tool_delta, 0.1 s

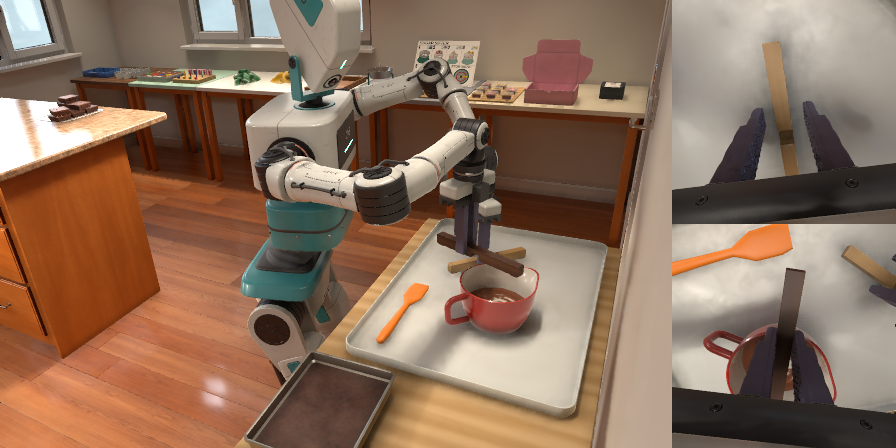R 249 601 1073, 0 100 0, 78 0 63, 17. L 318 720 1239, 0 100 0, -28 0 96, 44. Base. Camera 762, -3 44 90, 100 7 0

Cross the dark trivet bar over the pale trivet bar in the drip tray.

R500500500500500500483 L489518461500504500500 B500500500
